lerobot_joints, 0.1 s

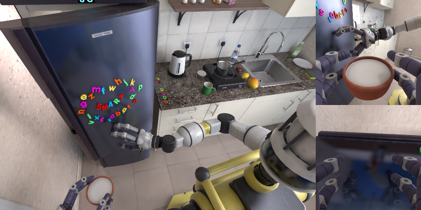R joints 65 -5 -88 95 -5 -43 68, 609 484 45, 51 85 -14, 2 15 99, 129, tips 29 -77 235, 29 78 235, -29 78 235, -29 -78 235. L joints -39 34 67 114 -41 93 -157, 310 637 79, 52 -85 -11, -85 -52 0, 100, tips 29 63 234, 29 -62 234, -29 -75 234, -29 75 234. Torso joints 578. Camera 35 468 1023, 59 -26 -76, -33 -94 6
{"right_j1.pos": 65.1, "right_j2.pos": -5.4, "right_j3.pos": -88.2, "right_j4.pos": 95.4, "right_j5.pos": -5.2, "right_j6.pos": -42.6, "right_j7.pos": 67.9, "right_grip.pos": 64, "right_thumb_x.pos": 29.5, "right_thumb_y.pos": -77.3, "right_thumb_z.pos": 235.0, "right_index_x.pos": 29.5, "right_index_y.pos": 77.5, "right_index_z.pos": 234.9, "right_middle_x.pos": -29.5, "right_middle_y.pos": 78.4, "right_middle_z.pos": 235.1, "right_ring_x.pos": -29.5, "right_ring_y.pos": -77.9, "right_ring_z.pos": 235.0, "left_j1.pos": -39.0, "left_j2.pos": 33.7, "left_j3.pos": 67.3, "left_j4.pos": 113.6, "left_j5.pos": -40.9, "left_j6.pos": 92.6, "left_j7.pos": -156.7, "left_grip.pos": 50, "left_thumb_x.pos": 29.5, "left_thumb_y.pos": 63.1, "left_thumb_z.pos": 234.2, "left_index_x.pos": 29.5, "left_index_y.pos": -62.4, "left_index_z.pos": 234.2, "left_middle_x.pos": -29.5, "left_middle_y.pos": -75.0, "left_middle_z.pos": 234.5, "left_ring_x.pos": -29.5, "left_ring_y.pos": 75.3, "left_ring_z.pos": 234.5, "t1.pos": 577.9}

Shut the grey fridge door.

{"right_j1.pos": 65.1, "right_j2.pos": -9.1, "right_j3.pos": -87.1, "right_j4.pos": 88.5, "right_j5.pos": -6.1, "right_j6.pos": -43.0, "right_j7.pos": 69.5, "right_grip.pos": 64, "right_thumb_x.pos": 29.5, "right_thumb_y.pos": -78.1, "right_thumb_z.pos": 235.3, "right_index_x.pos": 29.5, "right_index_y.pos": 77.8, "right_index_z.pos": 234.9, "right_middle_x.pos": -29.5, "right_middle_y.pos": 77.8, "right_middle_z.pos": 234.9, "right_ring_x.pos": -29.5, "right_ring_y.pos": -78.2, "right_ring_z.pos": 235.0, "left_j1.pos": -39.0, "left_j2.pos": 33.7, "left_j3.pos": 67.4, "left_j4.pos": 113.7, "left_j5.pos": -40.8, "left_j6.pos": 92.5, "left_j7.pos": -156.6, "left_grip.pos": 50, "left_thumb_x.pos": 29.5, "left_thumb_y.pos": 63.3, "left_thumb_z.pos": 234.2, "left_index_x.pos": 29.5, "left_index_y.pos": -62.7, "left_index_z.pos": 234.2, "left_middle_x.pos": -29.5, "left_middle_y.pos": -13.2, "left_middle_z.pos": 222.5, "left_ring_x.pos": -29.5, "left_ring_y.pos": 13.4, "left_ring_z.pos": 222.5, "t1.pos": 577.9}
